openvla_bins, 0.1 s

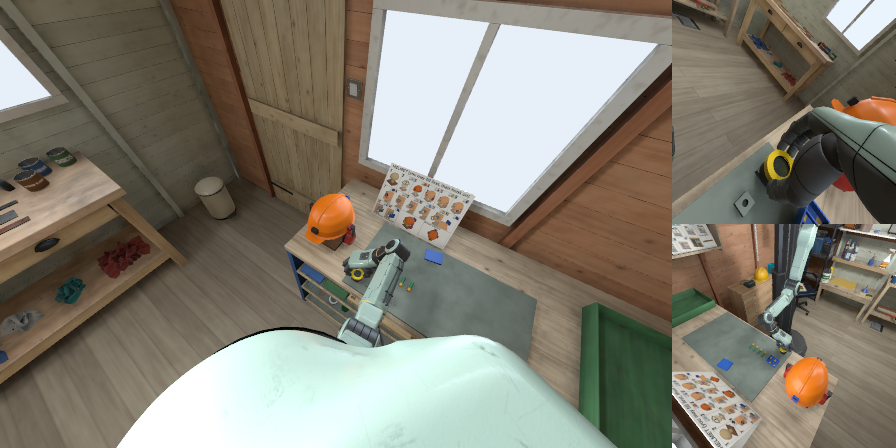R 95 216 984, 1 58 82, -96 -23 17, 48, tips 20 21 149, 31 88 150, 8 89 150, -14 51 67. Base. Head -36 52. Camera 978, 0 -62 -78

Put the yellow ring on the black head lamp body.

128 128 128 128 128 128 72 128 128 128 128 128 128 128 128 128 128 128 128 128 128 128 128 128
